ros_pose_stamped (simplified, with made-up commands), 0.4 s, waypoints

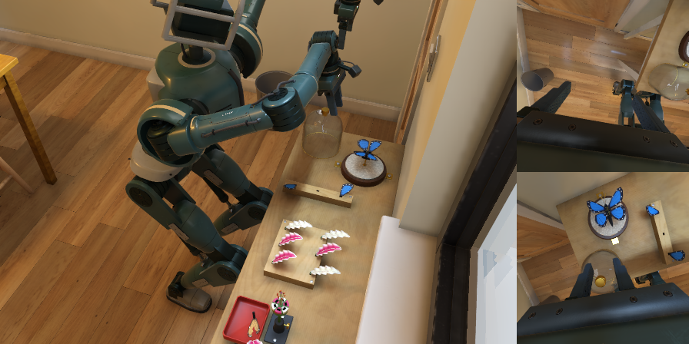R 404 131 183, 27 -3 -96, -10 -99 0, 36. L 357 421 248, 0 0 -100, 0 -100 0, 110. Base. Camera 570 -1022 1084, -23 66 -72, 94 34 0
right_pose: {position: {x: 0.4044, y: 0.1308, z: 0.1827}, orientation: {x: 0.989, y: -0.051, z: 0.139, w: 0.006}}
right_gripper: {position: 0.0363}
left_pose: {position: {x: 0.3573, y: 0.4212, z: 0.2477}, orientation: {x: 1.000, y: 0.000, z: 0.000, w: 0.000}}
left_gripper: {position: 0.1100}
base: {forward: 0.0000, left: 0.0000, turn_left: 0.000}

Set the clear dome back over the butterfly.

right_pose: {position: {x: 0.3712, y: 0.1496, z: 0.1768}, orientation: {x: 0.987, y: 0.007, z: 0.159, w: -0.002}}
left_pose: {position: {x: 0.3572, y: 0.4213, z: 0.2477}, orientation: {x: 1.000, y: 0.000, z: 0.000, w: 0.000}}
base: {forward: -0.0001, left: -0.0001, turn_left: 0.000}
